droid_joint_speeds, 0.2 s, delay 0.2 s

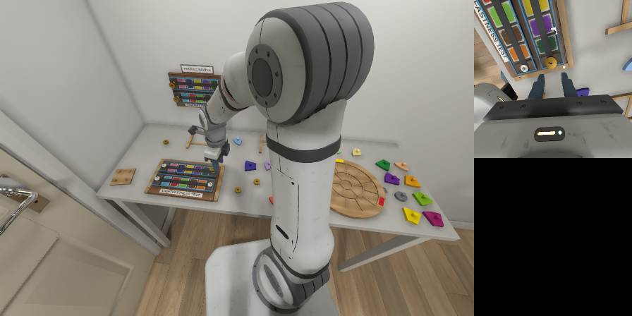R joints -20 13 123 0 43 136, 446 143 902, 1 1 -100, 90 -44 0, 34. Torso joints 415. Base. Camera 0 138 1444, 65 -10 -75, -15 -99 0

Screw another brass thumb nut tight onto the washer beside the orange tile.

[0.20, -0.11, 0.15, 0.04, -0.04, -1.72, 0.69, 0.000, 0.000, 0.000, 0.00]
